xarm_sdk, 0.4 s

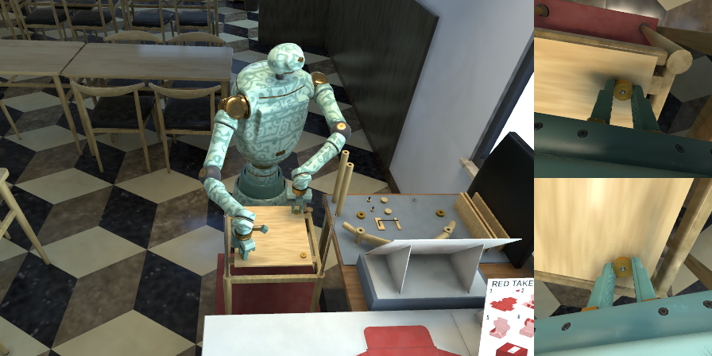R 531 -447 744, 0 -1 -100, 100 -7 0, 23. L 443 -104 743, 1 0 -100, 57 82 0, 23. Base. Camera 1355 -956 1976, -62 45 -65, 56 83 5
right.set_servo_cartesian([531.1, -447.5, 743.6, -179.9, 0.3, 85.9])
right.set_gripper_position(179)
left.set_servo_cartesian([443.3, -103.9, 743.1, 179.9, 0.4, 145.0])
left.set_gripper_position(179)
base.move(0.0, 0.0, 0.0)

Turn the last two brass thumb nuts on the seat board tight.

right.set_servo_cartesian([531.1, -446.3, 743.0, -180.1, 0.3, 92.3])
right.set_gripper_position(264)
left.set_servo_cartesian([443.4, -104.9, 743.5, 179.6, 0.0, 94.8])
left.set_gripper_position(0)
base.move(0.1, -0.1, 0.0)
